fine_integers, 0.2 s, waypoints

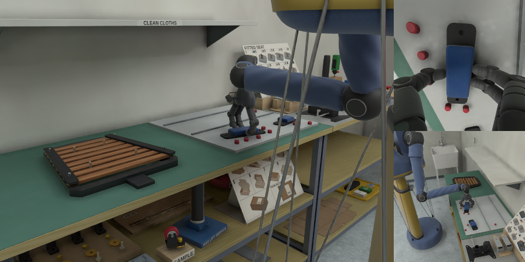R 349 -624 785, 0 0 -100, 69 -73 0, 49, tips 0 -37 163, 15 34 161, -15 34 161. Base. Camera 82 763 1199, 30 -91 -28, -95 -32 0
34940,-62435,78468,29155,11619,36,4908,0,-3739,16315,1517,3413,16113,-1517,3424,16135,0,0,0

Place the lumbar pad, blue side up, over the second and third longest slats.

34942,-62429,78501,29155,11618,39,3277,0,-2872,16138,1517,2821,15917,-1517,2804,15920,0,1,3
